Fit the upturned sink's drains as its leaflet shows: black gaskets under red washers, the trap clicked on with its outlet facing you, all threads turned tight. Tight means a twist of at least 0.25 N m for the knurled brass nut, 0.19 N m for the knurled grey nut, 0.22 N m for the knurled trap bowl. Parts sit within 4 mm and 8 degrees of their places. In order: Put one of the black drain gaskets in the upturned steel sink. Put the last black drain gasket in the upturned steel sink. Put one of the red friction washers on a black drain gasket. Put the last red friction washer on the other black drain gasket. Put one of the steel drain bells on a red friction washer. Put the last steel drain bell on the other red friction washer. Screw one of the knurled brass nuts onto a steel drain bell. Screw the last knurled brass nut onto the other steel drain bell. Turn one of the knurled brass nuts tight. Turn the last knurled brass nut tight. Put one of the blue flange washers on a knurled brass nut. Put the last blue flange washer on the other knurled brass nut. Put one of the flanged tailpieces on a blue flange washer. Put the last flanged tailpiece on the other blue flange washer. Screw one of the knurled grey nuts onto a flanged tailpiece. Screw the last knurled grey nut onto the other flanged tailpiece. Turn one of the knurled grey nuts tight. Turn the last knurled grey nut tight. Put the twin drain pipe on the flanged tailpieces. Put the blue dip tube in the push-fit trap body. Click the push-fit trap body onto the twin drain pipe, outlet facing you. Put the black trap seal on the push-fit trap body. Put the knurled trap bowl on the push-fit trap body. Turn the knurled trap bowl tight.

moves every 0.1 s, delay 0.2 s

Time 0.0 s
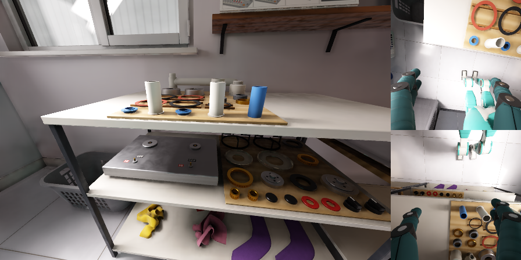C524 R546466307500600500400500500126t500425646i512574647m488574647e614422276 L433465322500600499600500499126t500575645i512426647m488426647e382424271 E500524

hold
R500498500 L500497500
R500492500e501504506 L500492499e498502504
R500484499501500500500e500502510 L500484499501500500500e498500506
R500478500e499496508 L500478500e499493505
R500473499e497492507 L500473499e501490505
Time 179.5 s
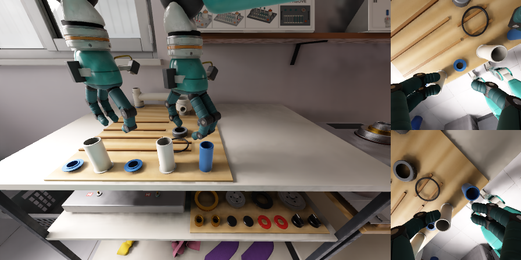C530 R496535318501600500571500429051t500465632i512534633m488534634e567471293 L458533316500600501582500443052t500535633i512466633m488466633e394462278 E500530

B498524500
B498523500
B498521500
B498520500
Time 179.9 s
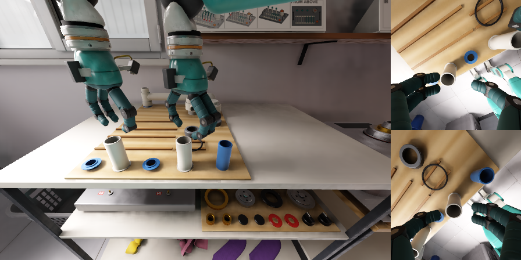C530 R496535318501600501571500429051t500465632i512534633m488534634e565471293 L458533316500600501582500443052t500535633i512466633m488466633e393462278 E500530

B498519500
B498518500
B498516500
B498514500
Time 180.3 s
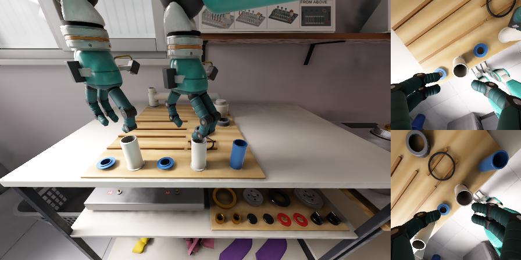C530 R496535318501600500571500429051t500465632i512534633m488534634e566471293 L458533316500600501582500443052t500535633i512466633m488466633e394462278 E500530

B499513500
B499512500
B499511500
B499510500
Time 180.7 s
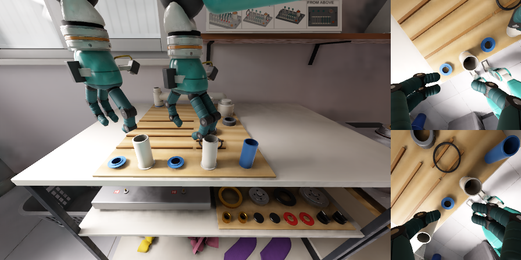C530 R496535318501600501571500429051t500465632i512534633m488534634e566471293 L458533316500600501582500443052t500535633i512466633m488466633e394462279 E500530

B499508500
B499506500
B500505500
B500504500
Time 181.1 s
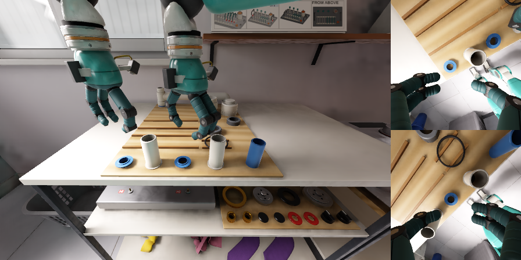C530 R496535318501600500571500429051t500465632i512534633m488534634e567471293 L458533316500600501582500443052t500535633i512466633m488466633e394462278 E500530

hold
hold
hold
hold
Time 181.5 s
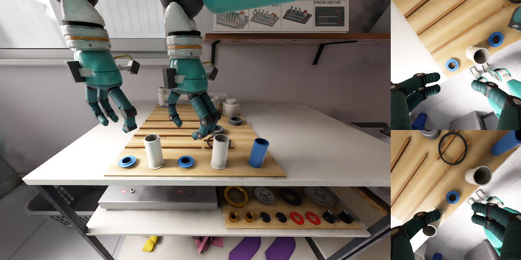C530 R496535318501600500571500429051t500465632i512534633m488534634e567471293 L458533316500600500582500443052t500535633i512466633m488466633e395462278 E500530

hold
R498510501 L498511501
R497520502 L496524502
R495530502 L495536503
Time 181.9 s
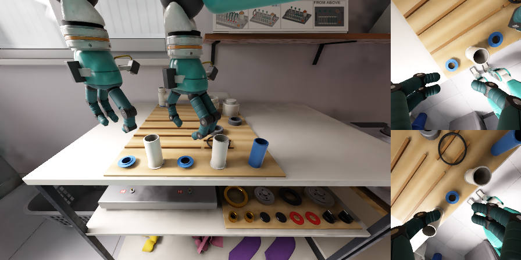C530 R496535318501600500571500429051t500465632i512534633m488534634e567471293 L458533316500600501582500443052t500535633i512466633m488466633e394462278 E500530

R494533503 L494539504
R495530502500499501500 L494534503
R497520502 L496523503500500500500
R499510501 L499511501
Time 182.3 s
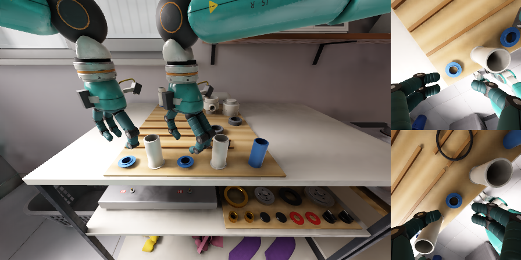C530 R494547319501600500571500429051t500465632i512534633m488534634e563477293 L456547317500600500582500443052t500535633i512466633m488466633e395470279 E500530

L500504500
hold
hold
hold
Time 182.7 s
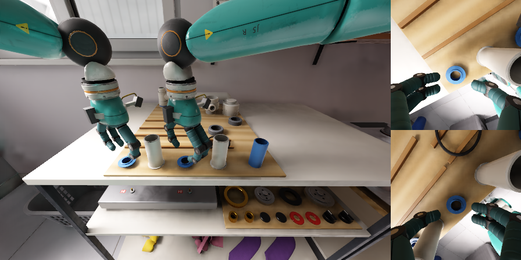C530 R493552319500600500571500430051t500465632i512534633m488534634e562480292 L455553318500600500582500443052t500535633i512466633m488466633e395473279 E500530

R500506500 L499505499
R501512499499500499500 L498511499
R501514499 L499515499
R500513500 L500514500
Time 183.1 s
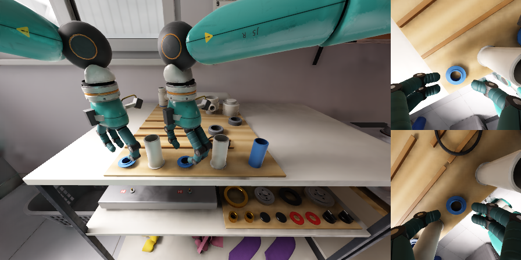C530 R493554319500600500571500430051t500465632i512534633m488534634e562481292 L455555318500600500582500443052t500535633i512466633m488466633e395473279 E500530

R500512500 L500513500
R500511500 L500511500
R500507500 L500506500
hold
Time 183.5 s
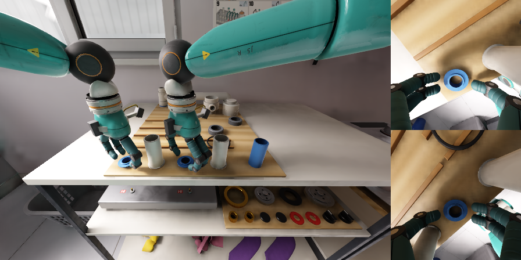C530 R493559319501600499571499430051t500465632i512534633m488534634e561484292 L454561318500600500582500443052t500535633i512466633m488466633e396477278 E500530

hold
Rt500504497i500496497m500496497 Lt500496497i500504498m500504498
Ri500495497m500495497 Li500505498m500505498
Rt500504498 Li500505498m500505498
Ri500496499m500496499 Lt500498499
Ri500495500m500495500 Li500506499m500506499
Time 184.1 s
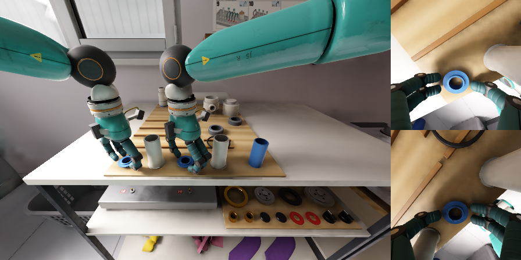C530 R493561319501600499571499430045t500469630i512530631m488530631e560485291 L454562318500600500582500443045t500532630i512469632m488470631e396478278 E500530

Rt500503500m500495500 Lt500499500
Rt500506500i500495500m500495500 Lt500493500i500505500m500505500
Ri500495500m500495500 Lt500494500i500505500m500505500
Rt500499500i500499500m500499500 Lt500501500i500501500m500505500
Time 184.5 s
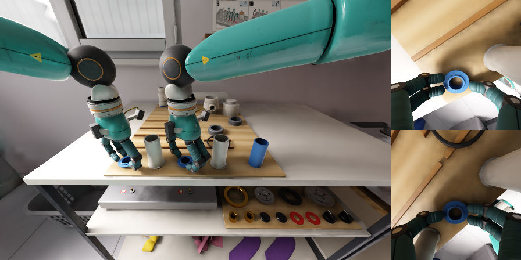C530 R493561319501600499571499430037t500471629i512526630m488525631e560485291 L454562318500600500582500443038t500530629i512475631m488475630e396478278 E500530

Rt500501499i500498499m500498499 Lt500500499m500501499
Lt500498499i500503499m500502499
Rt500503499i500497499m500497499 Lt500497499i500502499m500500499
Lt500496499i500503499m500502499
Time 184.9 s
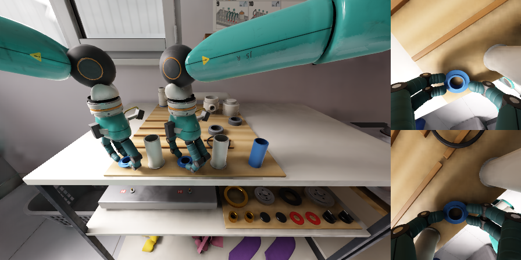C530 R493561319501600499571499430036t500472630i512525631m488524631e560485291 L454562318500600500582500443035t500529629i512476631m488477631e396478278 E500530

hold
hold
R501489500 L500493500
R502476501 L500485500
R506464503 L501478502
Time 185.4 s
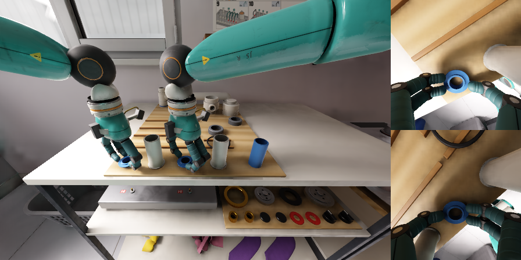C530 R493561319501600499571499430035t500472630i512524630m488524631e560485291 L455562318500600500582500443035t500528629i512476631m488477631e396478278 E500530

R512459504 L502476502
R520458507 L503470503
R527463510 L503466504
R537476514 L504465506
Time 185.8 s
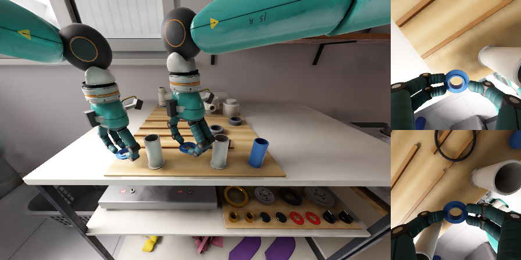C530 R496547320501600500571499430035t500472630i512524630m488524631e565477293 L455553318500600500582500443035t500528630i512476631m488477631e395473278 E500530

R544489516 L506466508e505481505
R548497517 L509471514e512484508
R549499518 L513476520
R549499518 L518485525
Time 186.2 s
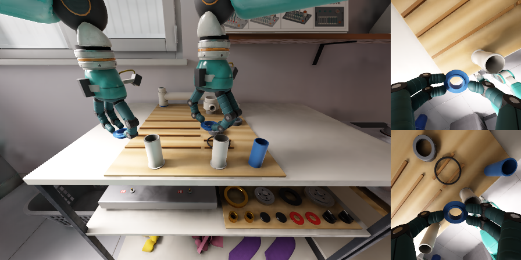C530 R511535326500600500571500430035t500472630i512524630m488524631e578470292 L457538321500600500582500443035t500528630i512476631m488477631e396466280 E500530

R549502517 L519495528
R548501518 L519502529
R548500518 L518507528500500500500
R548502517 L515517523
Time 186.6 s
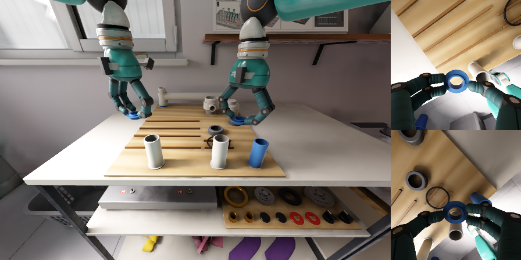C530 R535535335500600500571499430035t500472630i512524630m488524631e594469286 L465532333500600500582500443035t500528630i512476631m488477631e409464287 E500530

R546506516 L511525517
R537520513 L506529509
R526531510 L502528504
R514531505 L499522501
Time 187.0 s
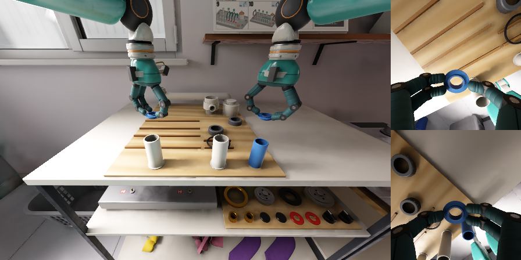C530 R554537341500600499571499430035t500472630i512524630m488524631e600469283 L470539341500600499582500443035t500528630i512476631m488477631e417469290 E500530

R504524501 L500515500
R500513500 L500507500
hold
hold
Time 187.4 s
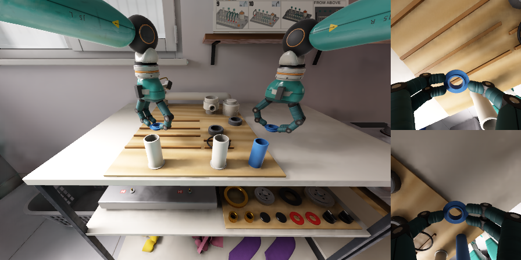C530 R561550344500600499571499430035t500472630i512524630m488524631e600476282 L471549342500600500582500443035t500528630i512476631m488477631e420474290 E500530

hold
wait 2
B500499500
B500497500
B500495500
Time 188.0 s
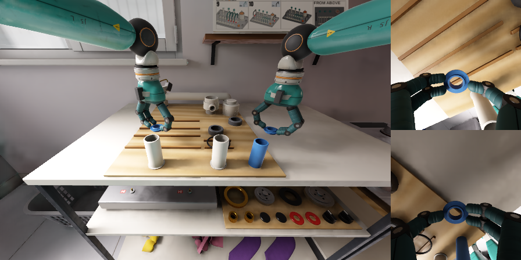C530 R561550344501600500571499430035t500472630i512524630m488524631e600476282 L471549342500600500582500443035t500528630i512476631m488477631e420474290 E500530

B501494500
B501493500
B501491500
B501490500
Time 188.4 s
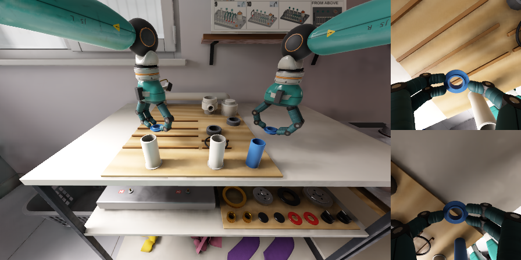C530 R561550344501600500571499430035t500472630i512524630m488524631e600476282 L471549342500600500582500443035t500528630i512476631m488477631e419474290 E500530

B501488500
B501487500
B501486500
B502484500
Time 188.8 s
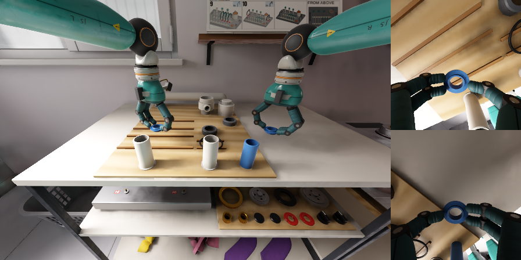C530 R561550344501600500571499430035t500472630i512524630m488524631e600476282 L471549342500600500582500443035t500528630i512476631m488477631e419474290 E500530

B502483500
B502482500
Rt500504498i500499500 B502480500
B502479500
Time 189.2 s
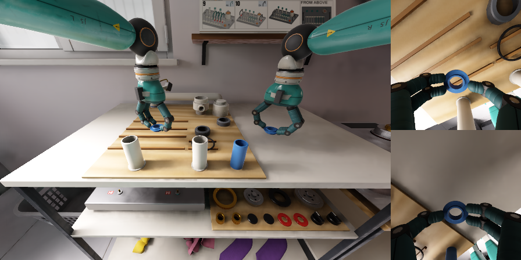C530 R561550344501600500571499430035t500472630i512524630m488524631e600476282 L471549342500600500582500443035t500528630i512476631m488477631e420474290 E500530

B502478500
B502476500
B502475500
B503474500
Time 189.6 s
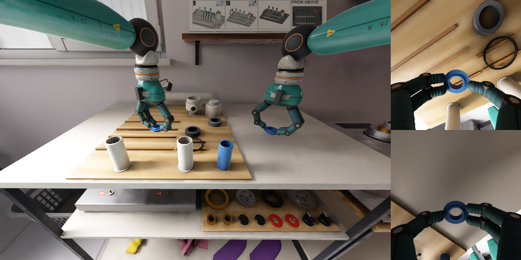C530 R561550344501600500571499430035t500472629i512524631m488524631e600476282 L471549342500600500582500443035t500528630i512476631m488477631e420474290 E500530

B503473500
B503472500
B503471500
B503470500
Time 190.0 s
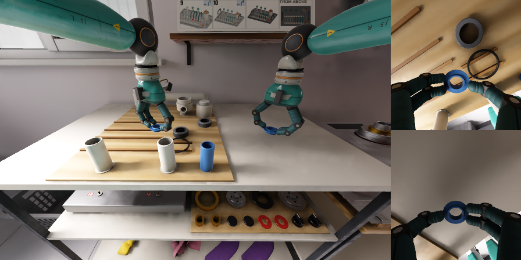C530 R561550344501600500571499430035t500472629i512524631m488524631e599476282 L471549342500600500582500443035t500528630i512476631m488477631e418474290 E500530

B503469500
B503468500
B503466500
B503466500
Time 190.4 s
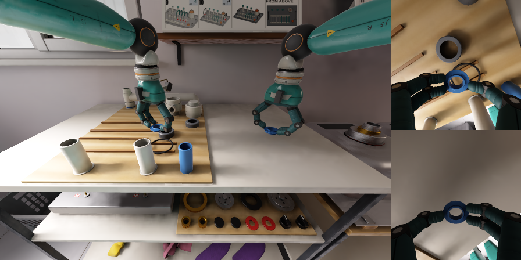C530 R561550344501600500571499430035t500472629i512524631m488524631e599476282 L471549342500600500582500443035t500528630i512476631m488477631e418474290 E500530

B503465500
B504465500
B504464500
B504463500
